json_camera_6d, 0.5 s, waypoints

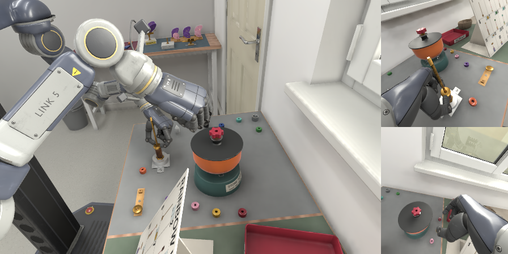R 5 -14 497, 15 56 82, 97 6 -22, 20, tips 15 22 124, 15 71 125, 6 43 74, -10 40 66, -21 39 59. L -114 69 798, -8 96 26, -89 -19 42, 13, tips 16 -27 106, 18 -65 109, 6 -45 63, -10 -43 56, -22 -42 51. Base. Camera 585, -8 -81 -58
{"right": {"position": [0.005, -0.014, 0.497], "rotation": [0.172, -0.828, 0.533, 0.974, 0.061, -0.220], "gripper": 0.020, "thumb": [0.015, 0.022, 0.124], "index": [0.015, 0.071, 0.125], "middle": [0.006, 0.043, 0.074], "ring": [-0.010, 0.040, 0.066], "little": [-0.021, 0.039, 0.059]}, "left": {"position": [-0.114, 0.069, 0.798], "rotation": [-0.452, 0.200, -0.869, -0.888, -0.192, 0.418], "gripper": 0.013, "thumb": [0.016, -0.027, 0.106], "index": [0.018, -0.065, 0.109], "middle": [0.006, -0.045, 0.063], "ring": [-0.010, -0.043, 0.056], "little": [-0.022, -0.042, 0.051]}, "base": [0.000, 0.000, 0.000]}

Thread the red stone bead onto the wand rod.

{"right": {"position": [0.094, 0.051, 0.506], "rotation": [0.406, -0.792, 0.455, 0.882, 0.210, -0.421], "gripper": 0.021, "thumb": [0.014, 0.022, 0.124], "index": [0.015, 0.072, 0.125], "middle": [0.006, 0.043, 0.074], "ring": [-0.010, 0.040, 0.066], "little": [-0.021, 0.039, 0.059]}, "left": {"position": [-0.093, 0.023, 0.801], "rotation": [-0.360, 0.200, -0.911, -0.932, -0.124, 0.341], "gripper": 0.030, "thumb": [0.015, -0.016, 0.107], "index": [0.016, -0.077, 0.107], "middle": [0.006, -0.044, 0.069], "ring": [-0.010, -0.042, 0.060], "little": [-0.022, -0.040, 0.055]}, "base": [-0.001, 0.000, 0.001]}
